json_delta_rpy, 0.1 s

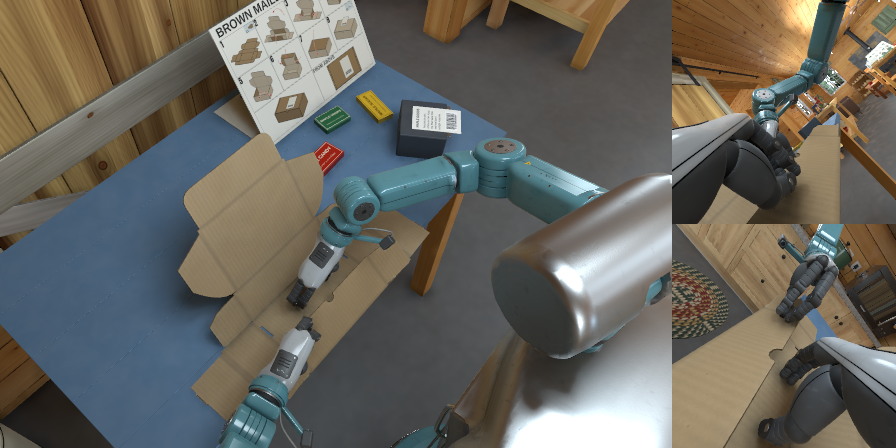R 497 -7 837, 12 1 -99, -1 100 1, 58, tips 13 12 124, 20 84 125, 4 84 125. L 424 81 874, 21 -67 -71, -21 68 -70, 0, tips 13 -39 120, 23 -46 124, 4 -48 124. Base. Camera 151 387 1823, 35 -45 -82, -77 -64 3

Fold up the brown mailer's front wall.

{"right": {"grip": 0.61}, "left": {"position": {"x": 0.0, "y": -0.1, "z": -0.7}, "rotation": {"roll": 0.1, "pitch": 0.0, "yaw": -0.2}, "thumb": {"thumb_x": 0.7, "thumb_y": -2.0, "thumb_z": -1.1}, "index": {"index_x": -0.1, "index_y": 1.6, "index_z": -0.8}, "middle": {"middle_x": 0.4, "middle_y": 1.1, "middle_z": -0.6}}}
